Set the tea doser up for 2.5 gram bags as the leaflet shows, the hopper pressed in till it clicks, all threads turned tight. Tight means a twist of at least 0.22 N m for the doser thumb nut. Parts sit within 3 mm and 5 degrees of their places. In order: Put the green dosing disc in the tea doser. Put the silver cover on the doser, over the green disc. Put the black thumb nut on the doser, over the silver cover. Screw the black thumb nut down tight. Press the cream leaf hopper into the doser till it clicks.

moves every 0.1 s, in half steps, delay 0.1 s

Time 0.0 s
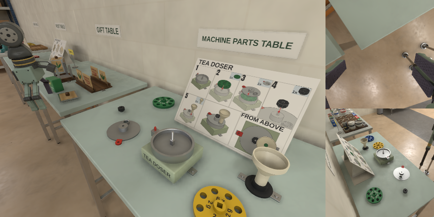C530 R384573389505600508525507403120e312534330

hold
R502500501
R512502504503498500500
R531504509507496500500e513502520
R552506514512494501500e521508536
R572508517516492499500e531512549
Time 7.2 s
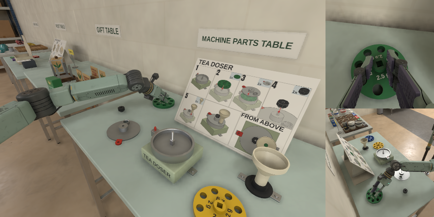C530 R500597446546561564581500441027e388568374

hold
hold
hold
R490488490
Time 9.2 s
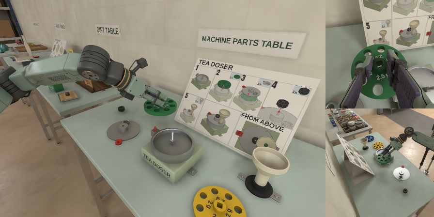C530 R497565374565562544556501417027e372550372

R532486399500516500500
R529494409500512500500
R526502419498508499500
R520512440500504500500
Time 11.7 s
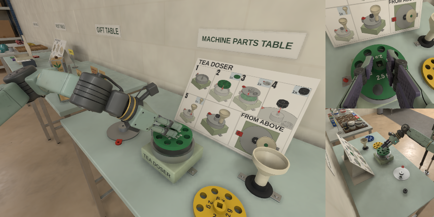C530 R507575346570561537546500411027e389549372

R498510499
R498510499
R500510500
R500510500
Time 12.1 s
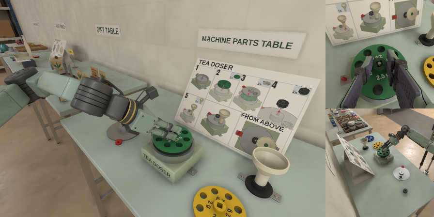C530 R507577345570562537546500411027e389550373

R500510500
R500510500
R500510500
R500510500
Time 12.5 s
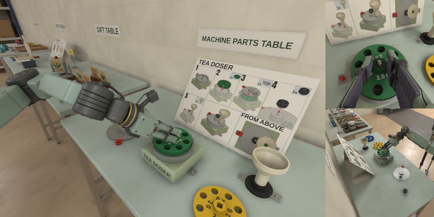C530 R507579345570562537546500411027e389551373

R500510500
R498510499
R498508499
hold
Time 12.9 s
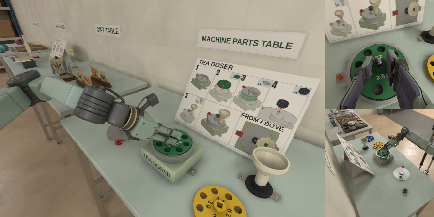C530 R507582345570561537546500411027e389553373

hold
hold
R500498500500500500515
hold
hold
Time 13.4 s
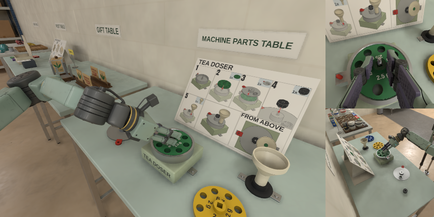C530 R507582345570561537546500411032e389553373

hold
hold
hold
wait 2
R497484498
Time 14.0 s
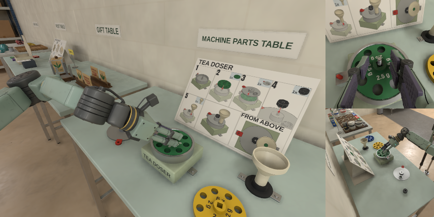C530 R507582345570561537546500411042e389553373

R492466497500500500516e492476497
R487462500
R480470507500496500500
R462482524500486500500
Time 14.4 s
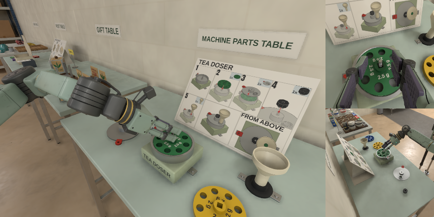C530 R505576345570561537546500411051e387549373

R444492538500476500500
R439500541500470500500
R440506543500466500500
R443510542499464502500
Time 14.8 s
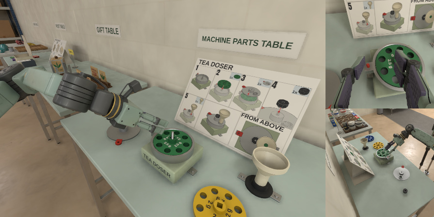C530 R491574354561561551564500424058e379547372

R444512541499464502500
R443512542500464500500
R443512542500464500500
R443514542499464502500
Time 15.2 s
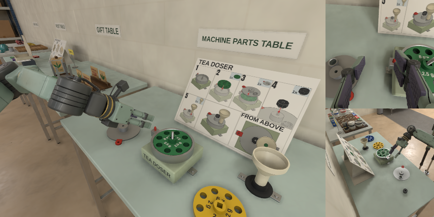C530 R479577363545562564582499443058e375545371

R443518542499464502500
R446520542500464500500e488490496
R447520543500464500500e486474492
R451520538499468502500e487462488
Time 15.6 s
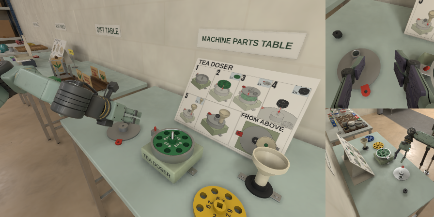C530 R468581371529562573593499464058e372544371

R456520535499472502500e493474490
R462522534499476502500
R467526533500482500500
R476526525500488500500
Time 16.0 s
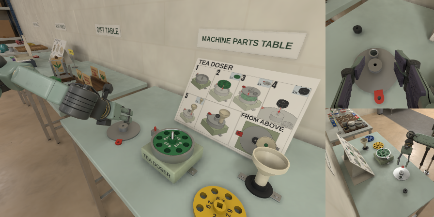C530 R459585379514563577599499483058e369540369

R486522519
R494514511
hold
hold
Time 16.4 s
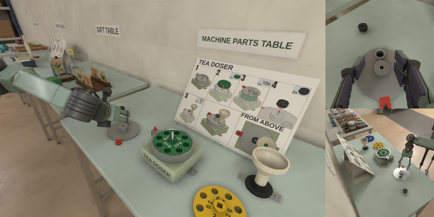C530 R456589383511563577599499487058e367542370

hold
R505516504502498501493
R510530507
R508538506
R503536502499500502500
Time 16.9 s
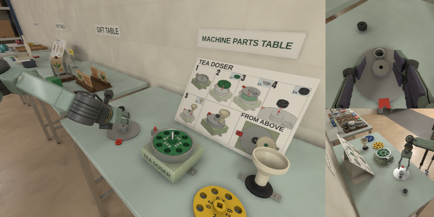C530 R458593384510562578599500488051e369544371

R501528498
R501520498
hold
hold
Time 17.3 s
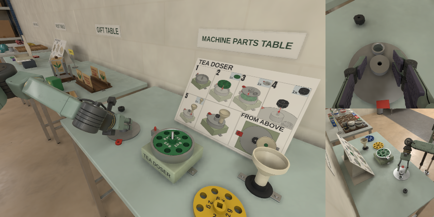C530 R458599384509563577599501488051e370546371

R500500500500500500476
hold
hold
hold
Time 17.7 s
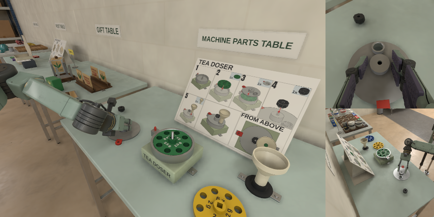C530 R458599384509563577599501488040e370546371

hold
hold
hold
hold
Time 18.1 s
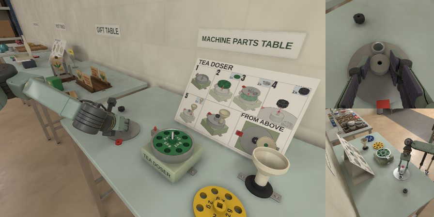C530 R458599384509563577599501488039e370546371

hold
hold
R501480498501504498500
R504460498501508498500
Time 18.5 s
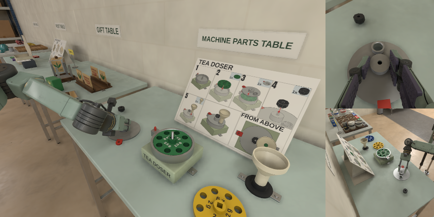C530 R458599384509563577599501488039e370546371

R509450494500518500500
R514452491500528500500
R518460489500536500500
R520466487500538500500
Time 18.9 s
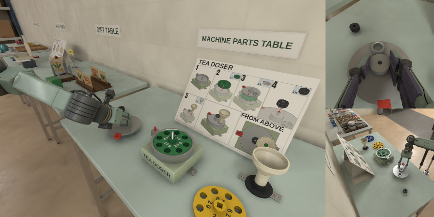C530 R460590382519563576597501475039e364543369

R521470486501538498500
R521472486501538498500
R522474484500538500500
R525474484500540500500
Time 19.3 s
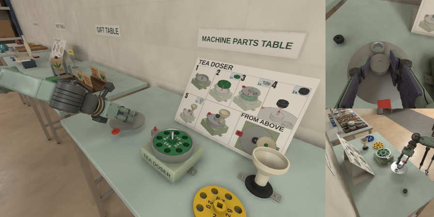C530 R464583380540562567586500449039e354543367

R525476484501540498500e467512487
R526478482501538498500e470510490
R526480482500538500500
R526480482500538500500
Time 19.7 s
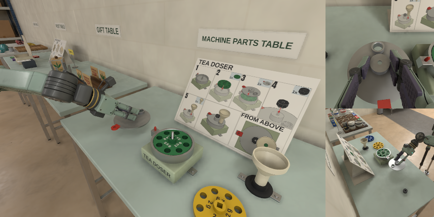C530 R470578376558562553567501426039e347546364

R526480482500538500500
R527482480501540498500
R527482480501538498500
R527484480500538500500
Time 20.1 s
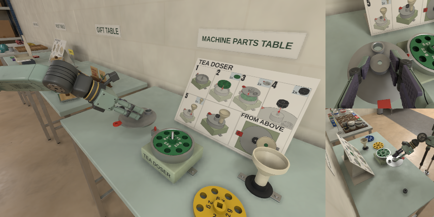C530 R476574372570562534543501410039e344549364

R527484478500538500500
R527484478501538498500
R527486478501538498500
R528488479500540500500
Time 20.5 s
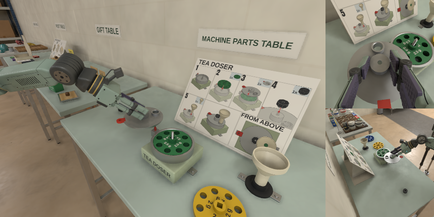C530 R482571367578562510513501401039e348555366

R528488479500540500500
R528488479500538500500
R530490477501538498500
R527492478501538498500
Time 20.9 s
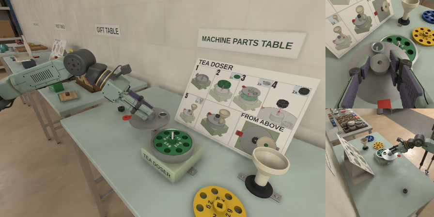C530 R488569363577562490486500401039e355560370

R527490478501538498500
R528490479500538500500
R528494479500538500500
R530494477501538498500
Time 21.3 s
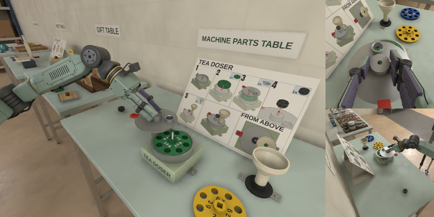C530 R495567357570562465455501411039e371566373

R528496476501536498500
R528498476502536501500
R530502477500532500500
R532506477500528500500
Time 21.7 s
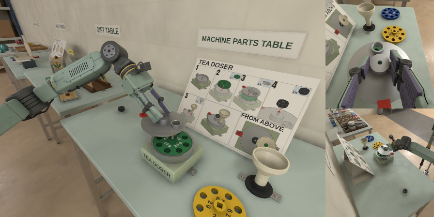C530 R500566353560562450435501424039e382567374

R527514480501518498500
R522522484501510498500
R510528493500504500500
R504524498
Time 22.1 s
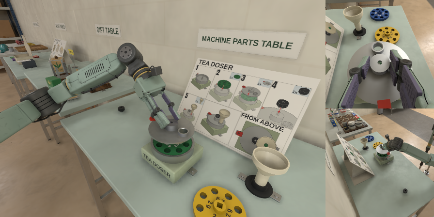C530 R506569348552562441424502435039e393568374

R500514500
hold
hold
hold
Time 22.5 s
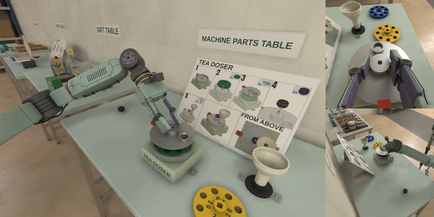C530 R507573348551562441423502436039e393570374

R500500500500502500500
R503504500500504500500
R503506500500504500500
R502508501
R499508502
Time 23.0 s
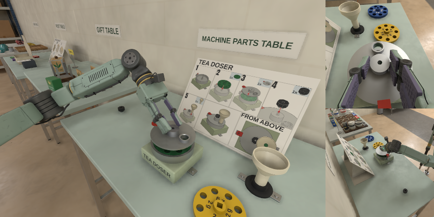C530 R507574348549563440422501438039e394571373

R499510502
R500510500
R500510500
R498510499
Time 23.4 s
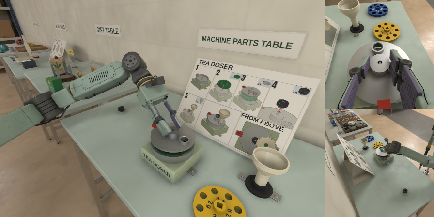C530 R507576348550563440422501437039e394572373

R498510499
R500508500
R500508500
R500508500
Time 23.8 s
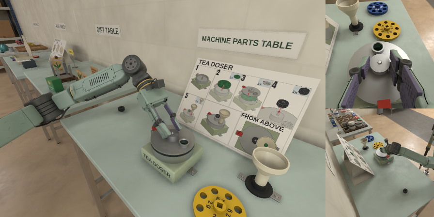C530 R507578348550563440422502437039e393573373

R500510500
hold
R500502500
hold
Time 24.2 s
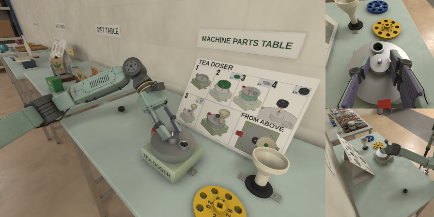C530 R507580348550562440422501437039e393574373

hold
R500502500500500500512
hold
hold
hold
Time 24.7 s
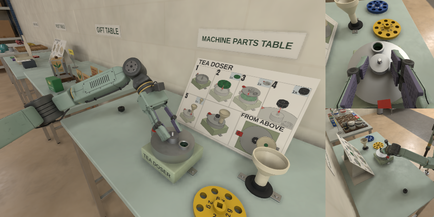C530 R507581348549562440422501437047e393574373

hold
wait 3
R498482503
R495464506
R489462512
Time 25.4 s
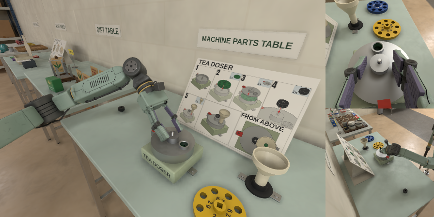C530 R507578349550562440422501437051e393572373

R479472522502496501500
R461482545500486500500
R445490563500478500500
R439498567500470500500
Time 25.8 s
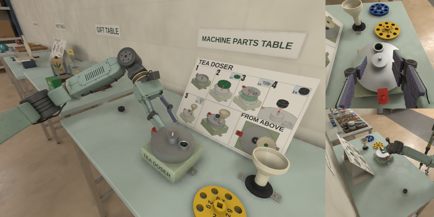C530 R502573354552563442425501434051e389570374

R443502565500466500500
R447506560498466499500
R450506560498464499500
R449508561499464502500
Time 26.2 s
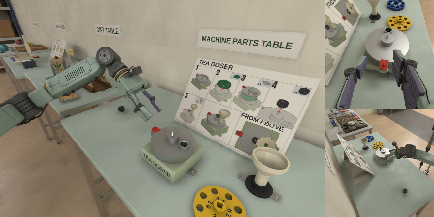C530 R488573370566562458446501416051e367573372

R447508560499464502500
R446508562500464500500
R449508561500466500500
R449510561500464500500
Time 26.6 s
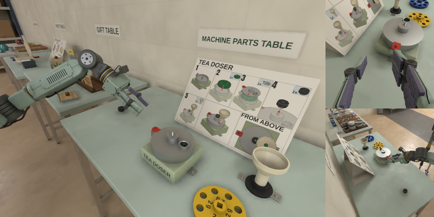C530 R478575381574562475467501406051e355574370

R450512560500464500500
R449512561500464500500
R449512561500466500500
R449514561500464500500
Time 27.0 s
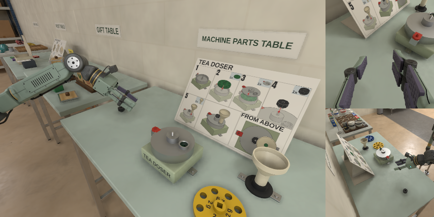C530 R466577396579562498497501400051e340574363

R450516560500464500500
R450516560500464500500
R451518561500466500500
R453520559500466500500
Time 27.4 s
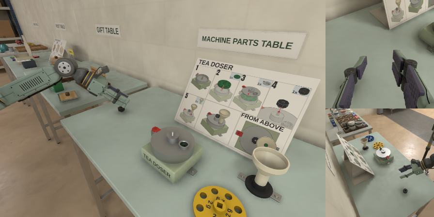C530 R456580408577562516520500402051e333573359

R455522559500470500500
R462524554500478500500
R469526547500486500500
R482528534500492500500
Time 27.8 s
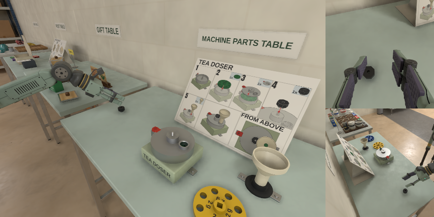C530 R447585420572561532540500409051e329574356

R493526522502494501500
R500514510
R499504502500500500500
hold
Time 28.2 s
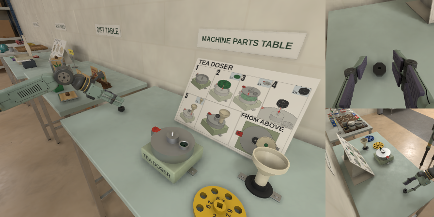C530 R444590426570562535545501410051e328576355

R500500500
R502502501500500500493
R505516504
R506532505
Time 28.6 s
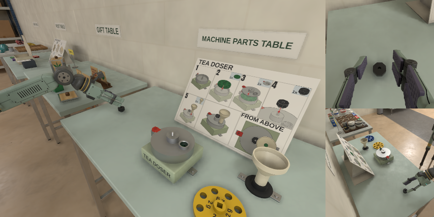C530 R444590426571561535544500410050e329577356

R506538505
R503536502
R500528500
R500520500
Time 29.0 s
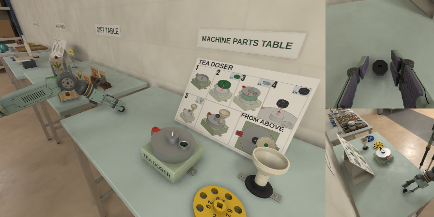C530 R445597427571561535544500410044e329580355

R500510500
hold
hold
R500500500500500500476
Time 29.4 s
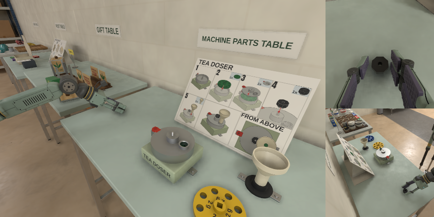C530 R445600427571561535544500410044e329582355

hold
hold
hold
hold
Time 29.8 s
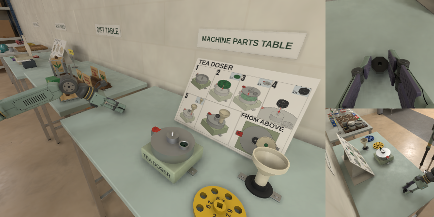C530 R445600427571561535544500410032e329582355

hold
hold
hold
hold
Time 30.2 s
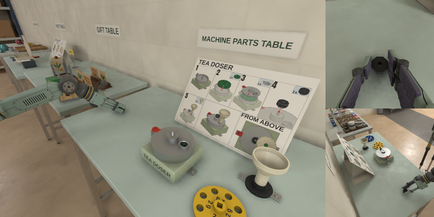C530 R445600427571561535544500410031e329582355

hold
R502484497
R507466490
R520454473
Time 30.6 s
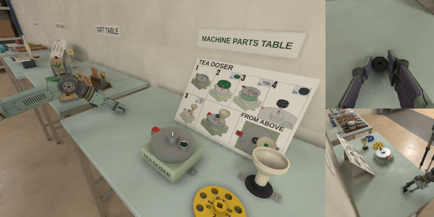C530 R446598426571561535544500410031e329580355

R535452454
R551452436
R558456426
R562462421
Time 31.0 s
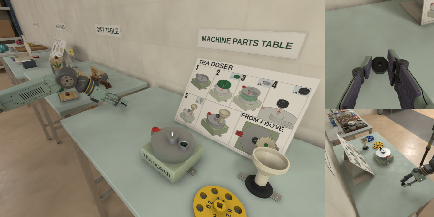C530 R453589417571561535544500410031e331574357

R563466420
R561468419
R564470415e540456523
R564474418e549458525
